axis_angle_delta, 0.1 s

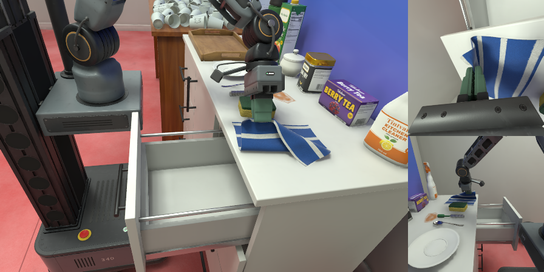R 455 -331 870, -4 -56 -83, 7 82 -56, 2. Camera 219 -758 1158, 19 78 -60, 98 -19 7

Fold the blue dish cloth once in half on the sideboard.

position: 0.1 0.6 -0.2; gripper: 0.0
